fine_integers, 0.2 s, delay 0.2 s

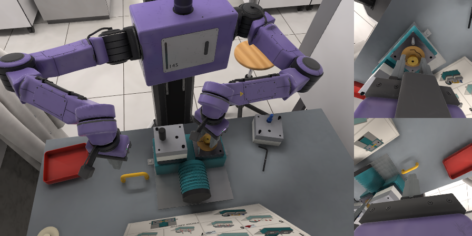R 437 -319 179, 0 0 -100, -44 -90 0, 0. L 410 -31 124, -1 0 -100, 90 43 -1, 40. Base. Camera 770 -243 807, -56 17 -81, 30 95 -1
43709,-31923,17939,-30580,7047,5,0,40955,-3090,12366,-16679,-26532,63,3974,0,0,0

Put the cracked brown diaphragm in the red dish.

43663,-31929,17903,-30588,7046,5,39,40962,-3049,12358,-22491,-21853,88,0,1,-7,2
